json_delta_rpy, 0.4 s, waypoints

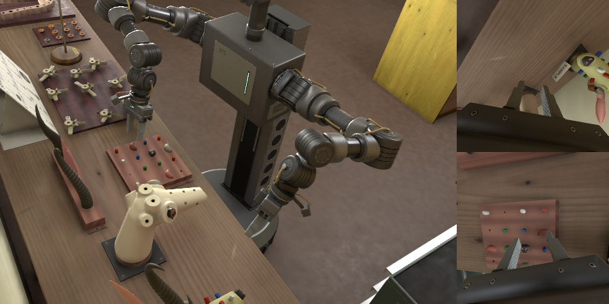R 509 -77 112, 23 13 -96, 1 -99 -13, 51. L 532 511 204, 50 -9 -86, 82 35 45, 34. Base. Camera 1166 901 1162, -56 -46 -68, -72 68 13

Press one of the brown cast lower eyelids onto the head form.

{"right": {"position": {"x": -8.1, "y": -17.6, "z": -49.5}, "rotation": {"roll": -7.1, "pitch": 5.1, "yaw": -10.8}}, "left": {"position": {"x": 0.0, "y": 0.5, "z": -0.3}}}
